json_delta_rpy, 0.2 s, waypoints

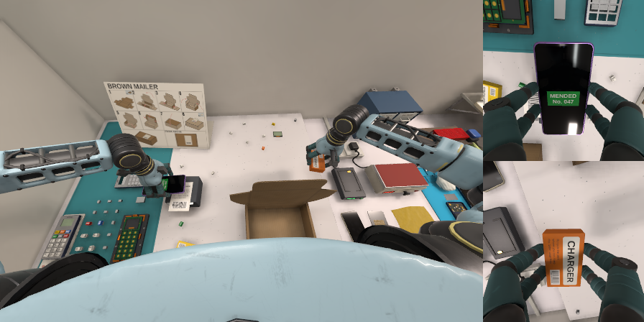R 413 -335 932, 0 0 -100, 27 96 0, 46, tips 18 -31 130, 19 32 131, -19 31 131, -19 -31 131. L 361 259 932, 0 0 -100, 100 0 0, 65, tips 19 40 131, 19 -41 131, -19 -41 131, -19 41 131. Base. Camera 120 -6 1486, 49 -4 -87, -8 -100 0

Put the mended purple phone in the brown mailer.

{"right": {"position": {"x": 1.3, "y": 1.8, "z": 0.3}, "rotation": {"roll": -0.1, "pitch": 0.1, "yaw": 0.0}, "grip": 0.28, "thumb": {"thumb_x": 0.0, "thumb_y": 9.5, "thumb_z": -1.9}, "index": {"index_x": 0.0, "index_y": -15.6, "index_z": -3.5}, "middle": {"middle_x": 0.0, "middle_y": -15.5, "middle_z": -3.5}, "ring": {"ring_x": 0.0, "ring_y": 14.4, "ring_z": -3.1}}, "left": {"position": {"x": 1.3, "y": 1.7, "z": -0.5}, "rotation": {"roll": -0.1, "pitch": 0.1, "yaw": 0.0}, "grip": 0.45, "thumb": {"thumb_x": -0.1, "thumb_y": -24.3, "thumb_z": -4.1}, "index": {"index_x": 0.0, "index_y": 39.4, "index_z": -10.0}, "middle": {"middle_x": 0.0, "middle_y": 38.4, "middle_z": -10.0}, "ring": {"ring_x": 0.0, "ring_y": -36.8, "ring_z": -9.0}}, "base": {"forward": -9.6, "left": -7.6, "turn_left": -0.1}}
